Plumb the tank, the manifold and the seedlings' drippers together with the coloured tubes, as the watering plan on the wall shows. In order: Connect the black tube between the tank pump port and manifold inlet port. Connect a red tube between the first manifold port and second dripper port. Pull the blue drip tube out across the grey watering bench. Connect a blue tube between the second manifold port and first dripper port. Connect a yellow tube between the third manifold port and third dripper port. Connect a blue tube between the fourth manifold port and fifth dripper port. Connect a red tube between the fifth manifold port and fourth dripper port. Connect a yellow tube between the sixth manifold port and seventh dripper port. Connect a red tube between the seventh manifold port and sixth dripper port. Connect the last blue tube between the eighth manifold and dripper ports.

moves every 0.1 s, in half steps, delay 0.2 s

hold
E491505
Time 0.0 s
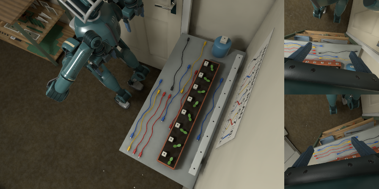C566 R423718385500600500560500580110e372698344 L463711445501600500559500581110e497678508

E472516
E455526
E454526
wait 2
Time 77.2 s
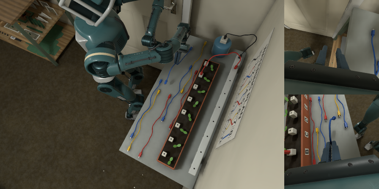C566 R517781417476576439411508545005e499707391 L488786460524587543588500452026e496711503

R493564493511504494500
R497562496517502490500
R500552498522500485500
R500542498524500485500
R502530500528500482500
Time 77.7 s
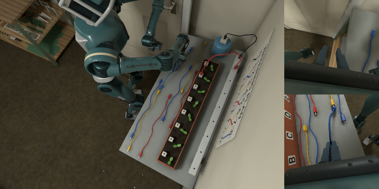C566 R514799414476582449415507552005e499717385 L488786460524587543588500452026e496711503

R502522500529500480500
R502516500528500482500
R500514500522500487500
R500510502517500490500
R500506502511500492500
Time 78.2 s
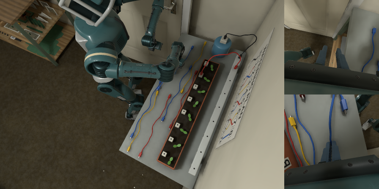C566 R514806414492596473416509554005e499716368 L488786460524587543588500452026e496711503

R498502500506500497500
hold
R500500500
hold
hold
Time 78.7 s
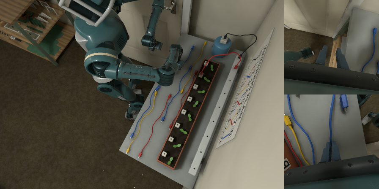C566 R514807415496597478416509554005e498716364 L488786460524587543588500452026e496711503

R500494500496500503500
R500488500491498505500
R502478500485498508500
R500470502480498513500
R501460504474496516500
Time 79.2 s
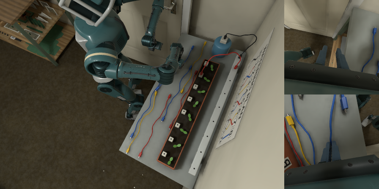C566 R514805414493596474416509553005e499716366 L488786460524587543588500452026e496711503

R501454504470496518500
R503454504468494519500
R503458504470492518500
R501464504476488514500
R501474504481482509500
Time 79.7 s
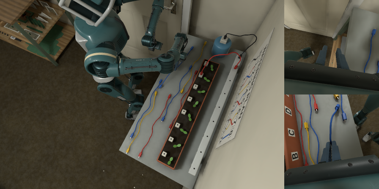C566 R515793415479582447412507546005e499714384 L488786460524587544588500452026e496711503

R503488504487476506500
R503502504492472503500e495490523
R500516502500474500500
R500530502506480497500
R500542500514490496500
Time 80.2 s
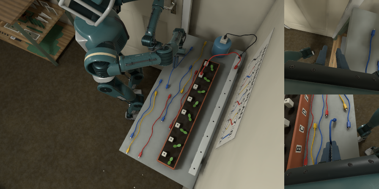C566 R515790416487575435404507527005e498713391 L488786460524587543588500452026e496710503

R498548500520496495500
R498544500523498495500
R500538500527500492500
R500530500533500491500
R500522502535500491500
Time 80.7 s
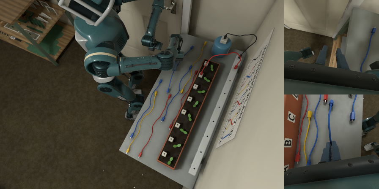C566 R515801417495585448403508521005e499716385 L488786460524587543588500452026e496710502

R502516502531500494500
R502514500525500494500e499494452
R500510500520500495500
R500504500514500496500
hold
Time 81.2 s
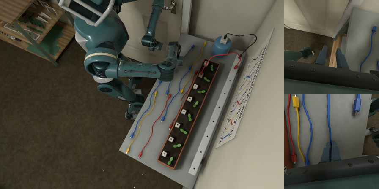C566 R515807417502596474403509523005e499715370 L488786460524587543588500452026e496711503

hold
hold
hold
hold
hold
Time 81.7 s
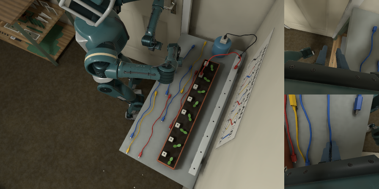C566 R515807417503597478403509524005e499715367 L488786460524587543588500452026e496711503

hold
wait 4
R500500500500500500522
hold
hold
hold
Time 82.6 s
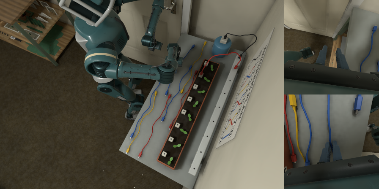C566 R515807417503597478403509524014e499715367 L488786460524587543588500452026e496711503

R500498500
R500488500
R500476500
R500460500
R500452500
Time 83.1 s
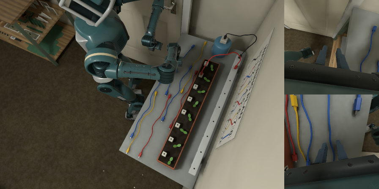C566 R515804417503597478403509524027e499713366 L488786460524587543588500452026e496711503

R500462500
R500478500
R500490500
hold
hold
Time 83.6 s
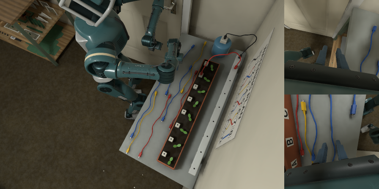C566 R515796417504597478403509524027e499709364 L488786460524587543588500452026e496711503

hold
B499498500
B496492500
B491484501
B487477501
B485472501
B484470501
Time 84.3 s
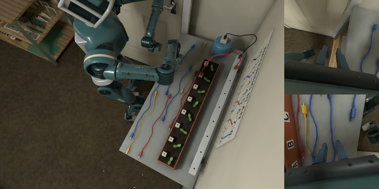C566 R513796414503597478403509524027e497709361 L486786457524587543588500452026e494711499

R500500500 B483469501
B484471501
B486475501
B490481501
B494488501
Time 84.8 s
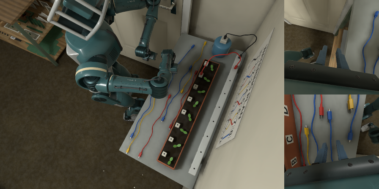C566 R504796397504597478403509523027e489709344 L477786441524587544588500452026e486711483

B497495500
hold
hold
hold
hold
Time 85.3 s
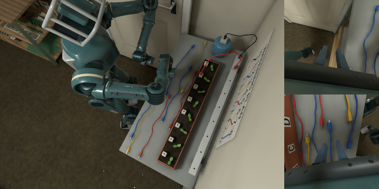C566 R501796392504597478403509523027e486709339 L474786435524587544588500453026e483711477

hold
L505500507
L515502518
R500500500498502502500 L524504529500502500500
R500498498496502503500 L534506542500504500500
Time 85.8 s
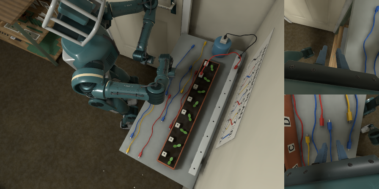C566 R502796392504597478403509523027e486709339 L476786437524587544588500453026e482710479

R500498498496502503500 L544508555500504500500
R502498498496502503500 L553508566500504500500
R502500498494502503500 L558508571500506500500
R500500498494502503500 L560508573500506500500
R500498498494504503500 L560510573500506500500
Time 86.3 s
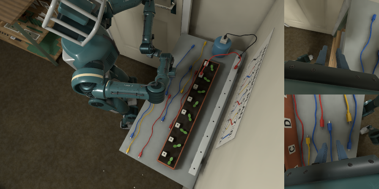C566 R502795391501597475403507525027e486709340 L487788450525587543586500449026e479707491

R499498496494504503500 L563508566500506498500
R499498496495504505500 L567508552500504498500e484488528
R501498496493504505500 L573508537500504500500e495488509
R503496496491504505500 L581504517500506500500
R501498494489506508500 L585504501500506500500
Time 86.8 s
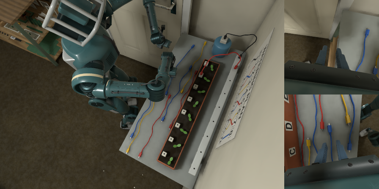C566 R502795390496595469404505528027e487710342 L505791467527587542584500445026e473704505

R499498494489508508500 L589506488500506500500
R501496494489506508500 L592504480500506498500
R501496494489506508500 L590502478500506498500
R501496494489506508500 L586502478500506498500
R499496496489506506500 L572504480500506500500
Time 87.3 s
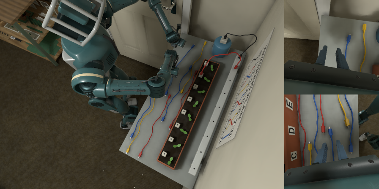C566 R502794389488591460406502533027e487711347 L529792465529587540581500441026e476706498

R500496498491504505500 L558502482e513512458
R500498498494504503500 L541502488500502498500e510504466
R500498498 L525500493500502498500e506506481
R500500498498500500500 L512500496e501506494
Le500498498
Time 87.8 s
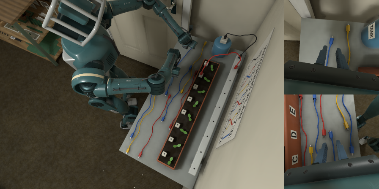C566 R502793388482587454407500537027e487712351 L546793462531587540578501438026e481710486

hold
R500500500
R500502500 L500502500
R499510494 L503512506
R496522486 L506524511
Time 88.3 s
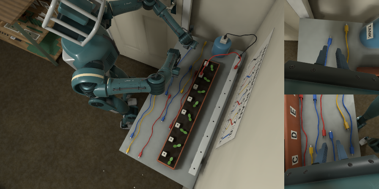C566 R502793388482586453407500537027e487712352 L546793461531587539578500438026e481710485

R493538477 L509540519500502500500
R490550471 L509552525
R490552471e496522486 L510552527
R493544475e496516488 L511544521
R494530483 L510530513
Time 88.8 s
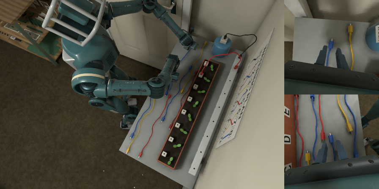C566 R500803382482586453407500537027e486716349 L548803466531587539578500437026e481716484

R497518490 L505520507
R497512494 L503508504
hold
hold
R499506496500500502474 L502502500500500500473
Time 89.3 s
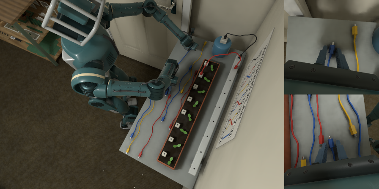C566 R499808379482586453407501537026e486719347 L550809469531587539578500437027e480721482

hold
hold
hold
hold
hold
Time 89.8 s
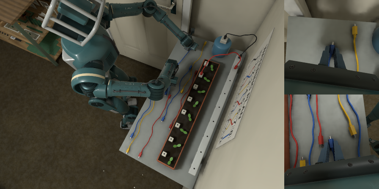C566 R499808379481586453407500537015e486720347 L550809469531587539578500437015e480721482

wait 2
R504494501506500497500 L497492494494500503500
R508480511511500494500 L490478487491500507500
R511458525519502491500 L483458478483500512500
R515442534527502490500 L476444471476500517500
R518440532529502488500 L477442467474496518500
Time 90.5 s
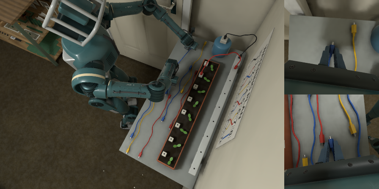C566 R500805381484590459407500537015e486718345 L549806466528590535578500437014e480720484

R519444524526506486500e496458458 L485448464474492514500
R524454513522510483500 L495460462473486508500
R527460504520514481500 L501472464472480504500
R528466496518516481500 L505478465472476502500
R529466494516516482500 L507478463474476499500
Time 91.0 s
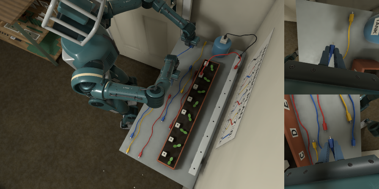C566 R505791387496598482410504543015e485707334 L545792457516598513583494444014e479712491

R529466494516516482500 L509478462473476498500e501492504
R529466494518516481500 L509478464473476498500e499492506
R529466494518518481500 L509476464474476499500e495502509
R531464494515518480500 L509476462474476499500e497506506
R529466494516516482500 L509478464474476499500e497504506
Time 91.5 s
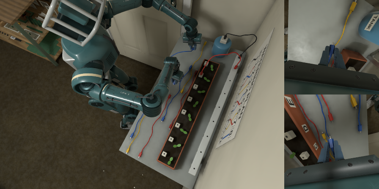C566 R514781386513599497419512558015e482703322 L547786447516598491593482468014e479711492

R529464494516516482500 L509476464474476499500
R529464494515516480500 L509476464473476498500
R529466492517516480500 L509476464473476498500
R529466492518516481500e482490470 L509476464474476499500
R529464492516516482500 L511476464474476499500
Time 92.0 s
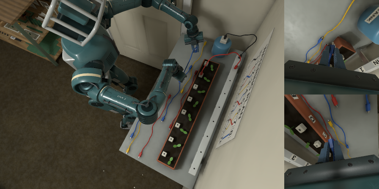C566 R522771384531595509432516572015e477699314 L549779437521593471597477496014e478713494

R529462494516516482500 L512476466473476498500
R531462494518516481500 L512474466473476498500
R537468493516516482500 L512478466474478499500
R547474492516516482500 L514482470474480499500e498504502
R566484493516512482500 L515488478476482499500
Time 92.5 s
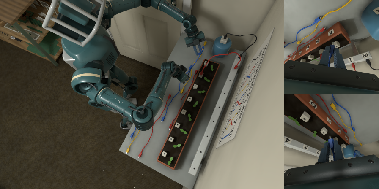C566 R530761382550585517447514584015e473698307 L552772427530584454595479524014e477715496

R582494493514510482500 L518494483477486497500
R594498495514510482500e512516517 L520500485477488497500
R600500497516508482500e517520524 L520502487477488497500
R602502494514508482500e518524526 L520502487478488499500
R602504492514508482500e521526534 L520500487478488499500e499514494
